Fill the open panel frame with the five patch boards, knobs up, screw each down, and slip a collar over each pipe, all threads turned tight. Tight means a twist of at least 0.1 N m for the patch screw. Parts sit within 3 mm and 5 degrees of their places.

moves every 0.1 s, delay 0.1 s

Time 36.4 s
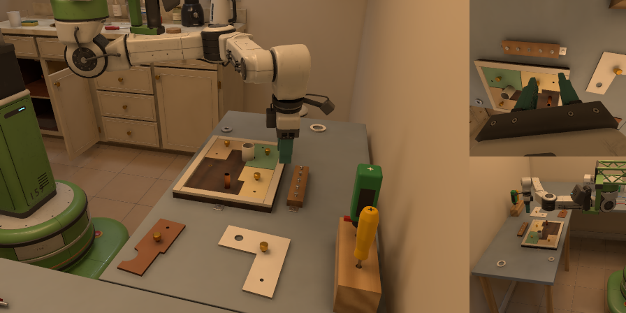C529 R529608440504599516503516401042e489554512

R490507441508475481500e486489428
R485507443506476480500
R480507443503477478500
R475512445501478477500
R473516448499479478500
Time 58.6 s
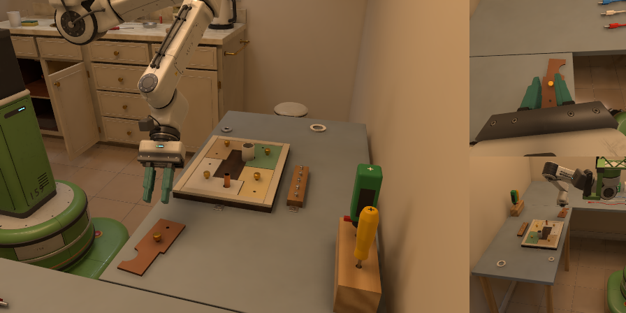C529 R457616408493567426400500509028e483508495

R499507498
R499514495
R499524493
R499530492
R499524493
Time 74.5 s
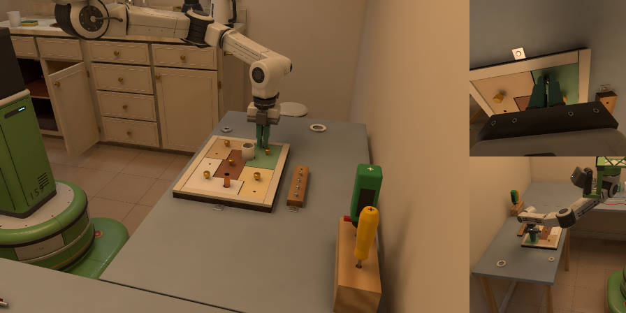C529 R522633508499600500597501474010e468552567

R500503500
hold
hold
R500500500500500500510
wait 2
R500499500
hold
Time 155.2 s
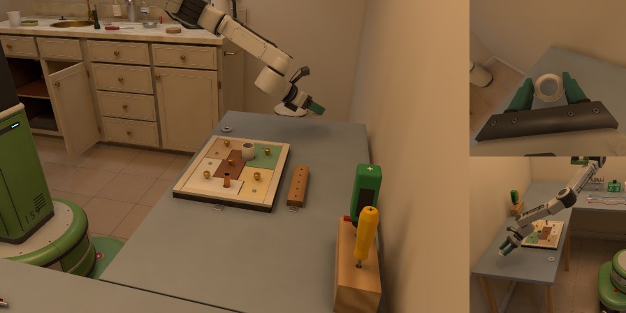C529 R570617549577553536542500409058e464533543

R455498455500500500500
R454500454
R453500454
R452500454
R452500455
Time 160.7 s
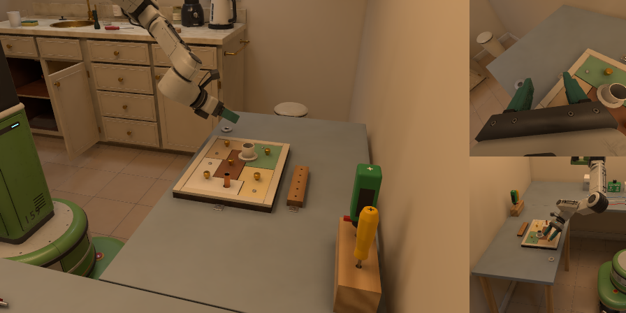C529 R495615528567560545556499417060e422532563

R489523550499494503500e484491504
R498535535499496502500
R502535519
R503526508e496521493
R503514502e491518494
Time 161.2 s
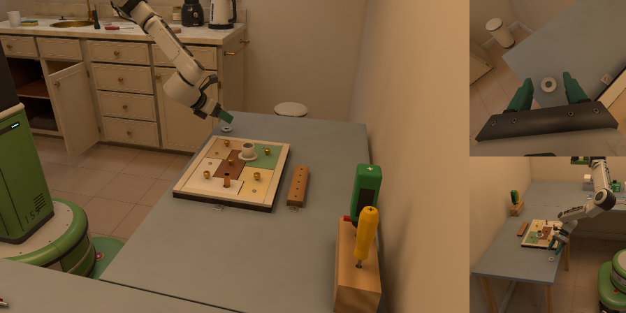C529 R491630552560563550564500423060e414532563

R501505500e490511496
Re495504498
R500500499
hold
hold
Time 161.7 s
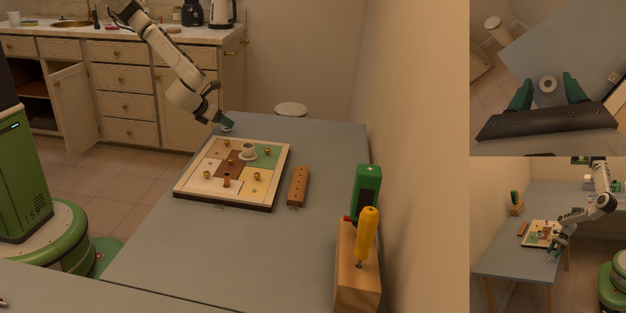C529 R491632552560563550564500423060e411535562

hold
R502505503
R504511506
R504512506
R504510504
R502506502
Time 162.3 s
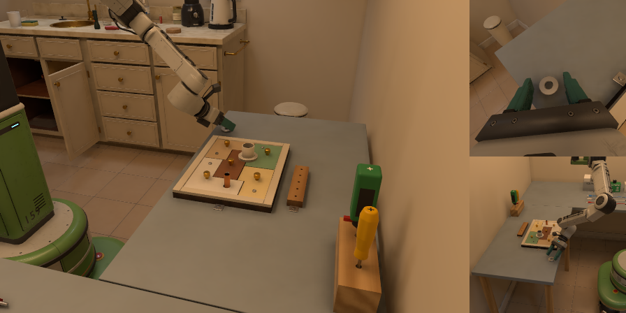C529 R493636554560563550564500423060e413537562

R501502501
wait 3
R500499500500500500460
R500499500500500500460
R500500500500500500460
hold
hold
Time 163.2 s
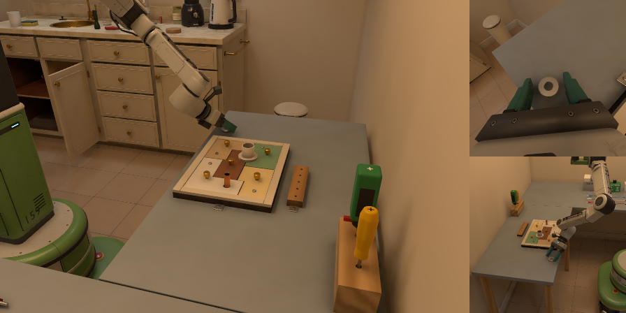C529 R493638555560563550564500423060e413538561

R499499500500500500460
R499499500500500500460
R500500500500500500490
R500500500500500500490
R500500500500500500490
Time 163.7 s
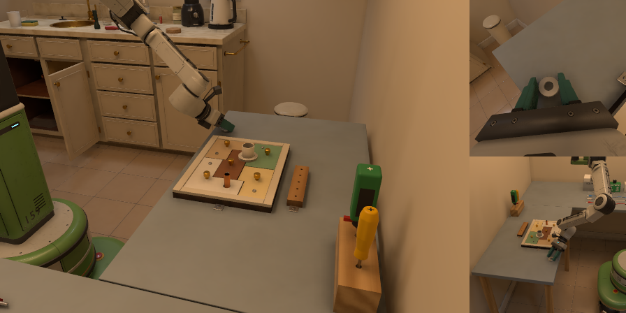C529 R493638555559563550564500423041e413538561

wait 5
R500492500
R500483500
R500468499
R500457493500501500500e495472511
R501459475500505500500e499479507
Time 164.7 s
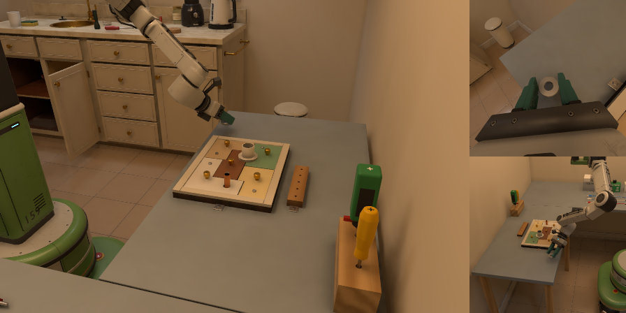C529 R493627554560563549564500423041e413532563

R502470455500509500500e506490503
R503483440501512499500e512507497
R502495434501513499500e517518493
R502500432500513500500e521524489
R502501432500513500500e523525487
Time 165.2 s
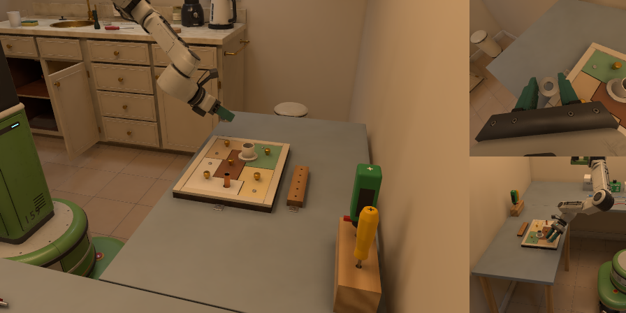C529 R494617523569563536546500411041e419533563

R502500432500513500500e526526484
R502500432500514500500e527527482
R501501432499514500500e528527479
R501501432499513500500e529527475
R501500432500513500500e529528471
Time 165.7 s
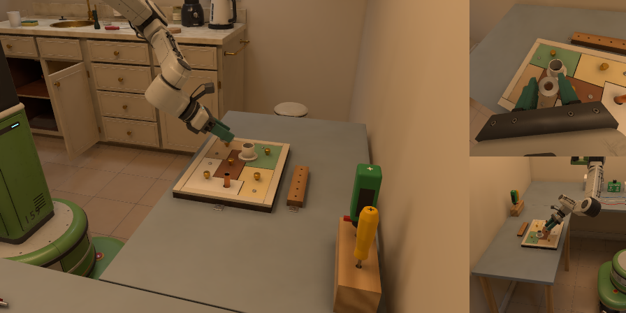C529 R495617489575563519525500403041e431545555

R501500433500513500500e527527469
R501500437500513500500e525525469
R500501443500512500500e521521470
R500507460500508500500
R500512479499504499500
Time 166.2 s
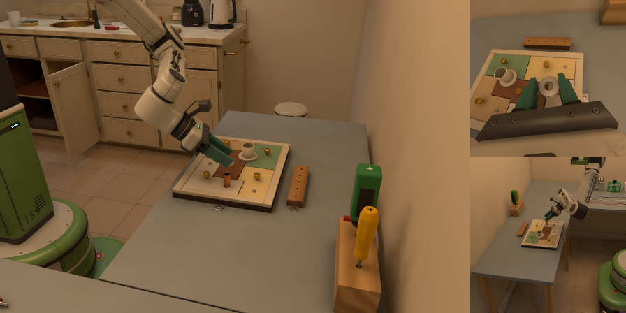C529 R496618454577563502501501400041e446560536

R500509492
R500503498500501500500
hold
R500500501
hold
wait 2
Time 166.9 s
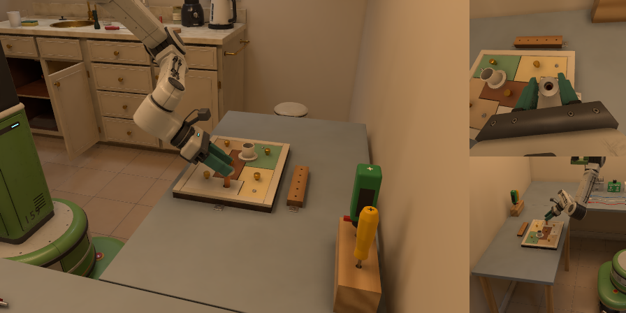C529 R496621452578563500499500400041e447561534

R500502500
R501504500
R501506500
R500508501
R499514500
R500518500e496506496
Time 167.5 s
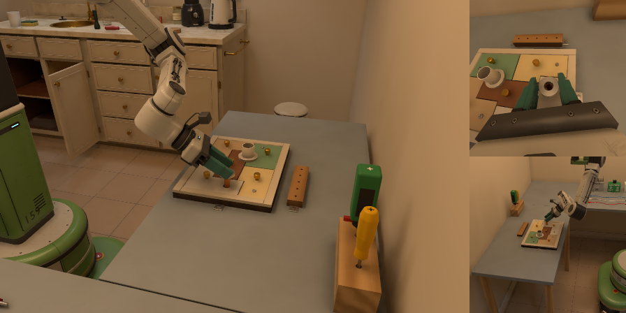C529 R496624453578563500500500400041e447562534

R500517500
R499513500
R500508500
hold
R500501500
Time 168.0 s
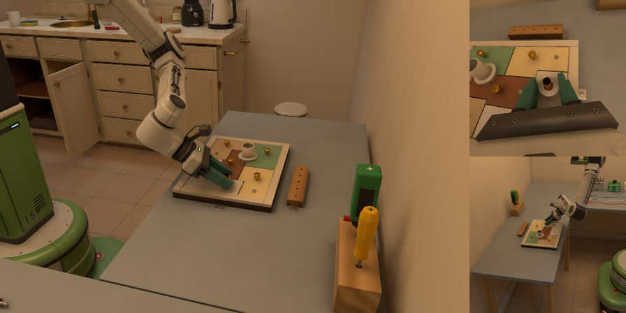C529 R496632453578563500500500400041e446564532

hold
hold
R500500500500500500513
hold
R500499500
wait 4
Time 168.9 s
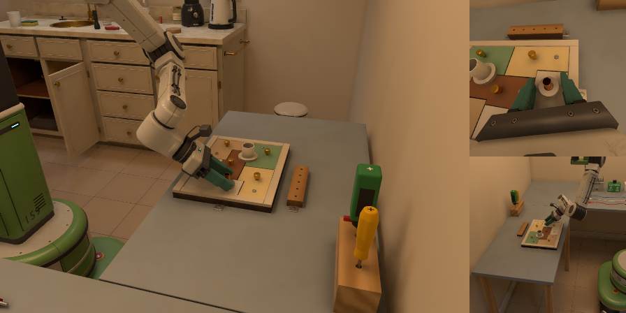C529 R496631453578563500500500400054e446564532

hold
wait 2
R500493500500500502500
R501484500500500503500
R502469500500500505500e505490508
R502456500500500508500e507487510
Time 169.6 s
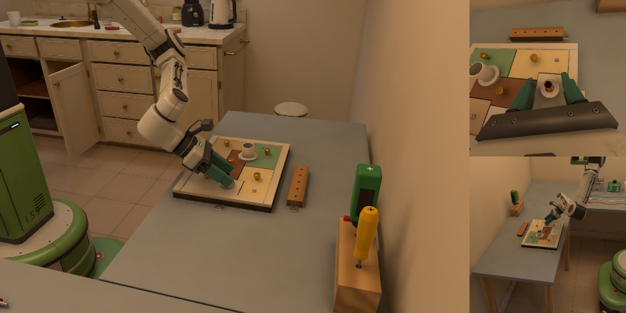C529 R497627453576565500500500400054e447563533

R503447501500500509500e511484509
R503446500500500510500e513486505
R503455499500500508500e512490501
R502467499500500506500e510493499
R501482500e506496499
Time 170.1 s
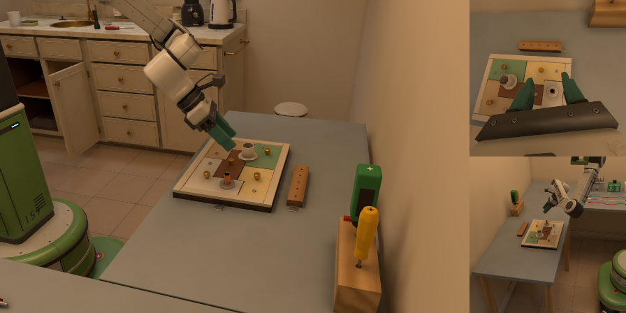C529 R498601453564577499499500400054e452555537

R501493501e502499499
Re500500499
R500500500500500500500
hold
hold
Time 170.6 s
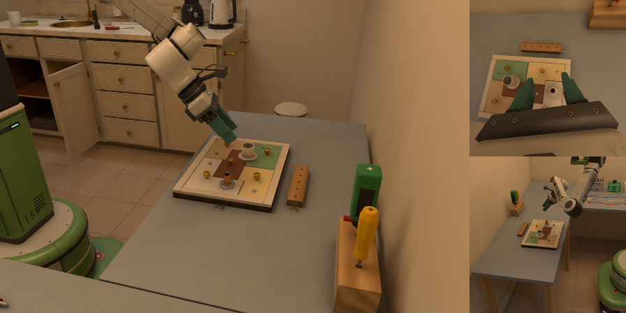C529 R498598453563578500500500400054e454554537

hold
hold
hold
hold
hold
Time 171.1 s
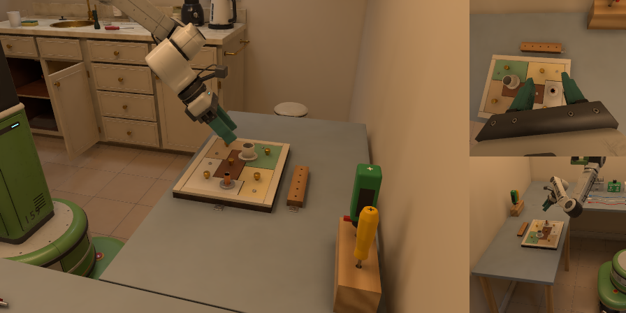C529 R498598453563578500500500400054e454554537

done
